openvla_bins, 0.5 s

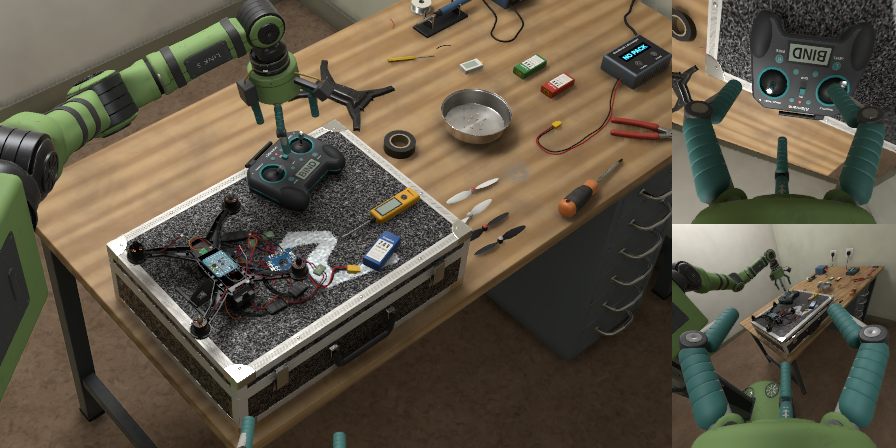R -52 239 1229, 2 -68 73, 96 -18 -20, 102. L -83 -163 1940, 16 68 72, 1 73 -69, 99. Camera 2250, 3 -68 -73

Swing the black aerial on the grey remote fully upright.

128 128 128 128 128 128 255 86 125 141 76 83 133 247
